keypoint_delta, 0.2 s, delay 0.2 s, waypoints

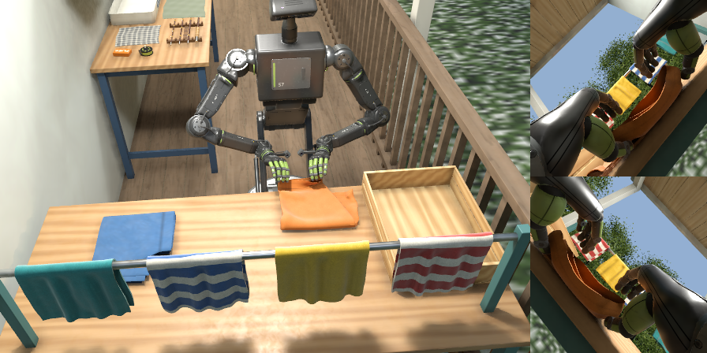R 30 1273 1404, 12 45 -89, 37 -85 -38, 50, tips 15 14 124, 21 79 125, 4 79 125, -13 75 122, -28 79 110. L 165 1276 1418, -3 45 -89, 32 85 42, 50, tips 15 -13 124, 21 -78 126, 4 -79 125, -13 -78 122, -29 -79 110. Base. Camera 2119, -2 66 75, 100 3 0

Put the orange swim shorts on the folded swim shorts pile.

R500496502498504502502496498t500499500i500501500m500501500r500505500l501502500 L500496502501504502499496498t500499500i500498500m500499500r501499499l501497499 B499500500
